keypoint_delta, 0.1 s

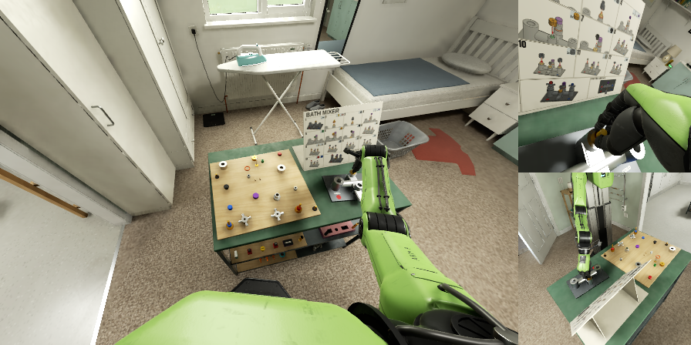R 451 635 502, 0 100 0, 64 0 76, 5, tips 15 36 124, 25 56 126, 6 56 125, -10 42 57. Base. Camera 734, 0 80 60, 100 0 0

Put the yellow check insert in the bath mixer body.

R499500500498500496504500503t500497500i499503500m500503500r500500500
